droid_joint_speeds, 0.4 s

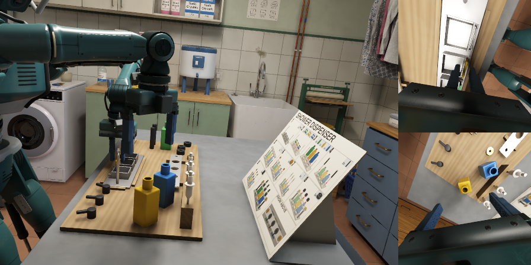R joints 107 50 -101 84 -80 93 -106, 517 -311 211, 0 -1 -100, 66 75 0, 110. L joints 96 13 -110 103 -89 71 -1, 382 -5 54, 0 0 -100, -100 0 0, 22. Torso joints 422. Base. Camera 590 -981 426, 5 96 -26, 99 -2 10

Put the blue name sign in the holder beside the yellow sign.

[0.00, 0.00, 0.00, 0.00, 0.00, 0.00, 0.00, 0.00, 0.15, 0.13, 0.11, 0.12, 0.15, 0.12, -0.04, 0.80, 0.000, 0.000, 0.000, 0.000]
